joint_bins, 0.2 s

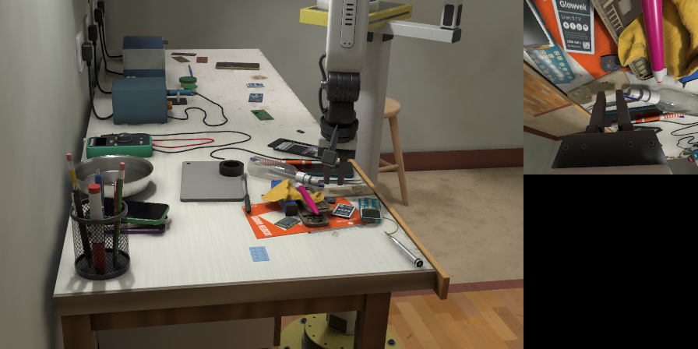R joints -28 63 109 -4 17 3, 414 159 34, -13 -9 -99, 48 -88 2, 15. Camera 1462 713 520, -76 -52 -38, -58 82 3

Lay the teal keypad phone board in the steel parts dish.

119 126 118 134 131 131 164
